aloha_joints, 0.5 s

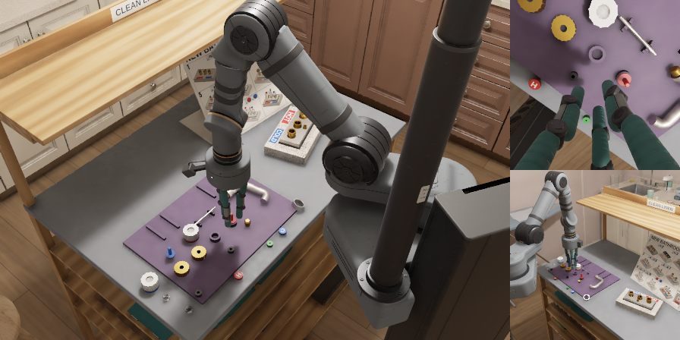R joints -56 12 39 132 -4 10 107, 344 326 102, 0 0 -100, 89 45 0, 28. Torso joints 886. Base. Camera -472 540 1072, 68 -23 -70, -32 -95 0
[-0.985, 0.203, 0.688, 2.311, -0.063, 0.167, 1.864, 0.22, 0.886, 0.000, 0.000, 0.000]

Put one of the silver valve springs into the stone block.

[-1.234, 0.065, 0.799, 2.166, -0.034, 0.204, 1.963, 0.22, 0.886, 0.000, 0.000, 0.000]
